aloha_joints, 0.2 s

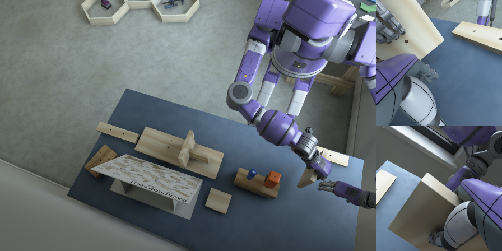R joints 108 7 -93 82 87 -48 -7, 474 176 155, 0 0 -100, 15 99 0, 14, tips 15 30 124, 21 59 126, 4 60 125, -13 59 122. L joints 79 45 -50 57 99 -93 -103, 508 309 61, 0 0 -100, 27 96 0, 96, tips 15 12 123, 21 -106 124, 4 -107 125, -13 -107 121. Torso joints 424. Base. Camera 874 -142 1194, -35 -22 -91, -37 92 -8
[1.370, 0.791, -0.873, 0.996, 1.726, -1.617, -1.793, 1.00, 0.015, 0.012, 0.123, 0.021, -0.106, 0.124, 0.004, -0.107, 0.125, -0.013, -0.107, 0.121, 1.891, 0.120, -1.626, 1.439, 1.510, -0.838, -0.119, 0.15, 0.015, 0.030, 0.124, 0.021, 0.059, 0.126, 0.004, 0.060, 0.125, -0.013, 0.059, 0.122, 0.424, 0.000, 0.000, 0.000]

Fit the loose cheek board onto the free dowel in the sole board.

[1.369, 0.791, -0.873, 0.995, 1.726, -1.616, -1.794, 1.00, 0.015, 0.011, 0.123, 0.021, -0.105, 0.124, 0.004, -0.107, 0.125, -0.013, -0.107, 0.121, 1.946, 0.136, -1.630, 1.483, 1.506, -0.847, -0.027, 0.00, 0.016, 0.049, 0.119, 0.020, 0.047, 0.122, 0.004, 0.057, 0.124, -0.012, 0.056, 0.121, 0.425, 0.000, 0.000, 0.000]
